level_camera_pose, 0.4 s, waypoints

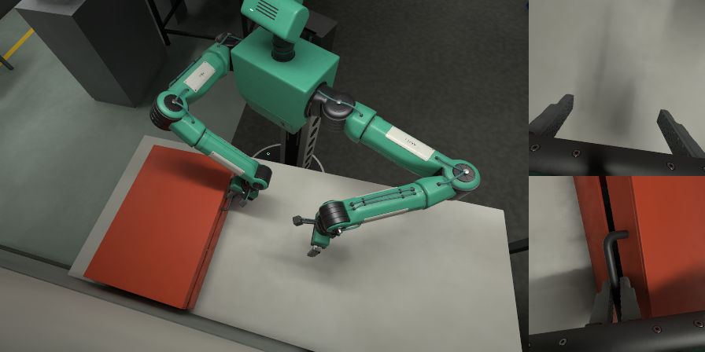R -175 1022 422, -62 78 -2, -77 -60 21, 10. L 136 945 231, -15 99 -5, 25 8 96, 110. Base. Camera 1944, -3 89 45, 100 4 0
R456756356438578498423440521010 L534736308485599495525508596110 B500500500

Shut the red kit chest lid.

R457759356437578499423439520007 L534736308484599494525510596110 B500500499
